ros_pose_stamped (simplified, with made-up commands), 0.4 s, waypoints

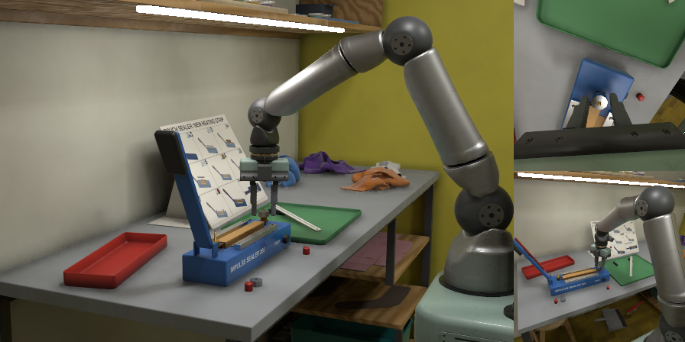R 525 30 94, 0 0 -100, -90 -44 0, 33. Camera -116 1472 452, 41 -90 -17, -91 -42 1
pose: {position: {x: 0.5248, y: 0.0303, z: 0.0938}, orientation: {x: -0.848, y: 0.531, z: -0.001, w: 0.002}}
gripper: {position: 0.0331}

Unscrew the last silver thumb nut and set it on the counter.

pose: {position: {x: 0.5246, y: 0.0307, z: 0.0938}, orientation: {x: -0.553, y: 0.833, z: -0.002, w: 0.001}}
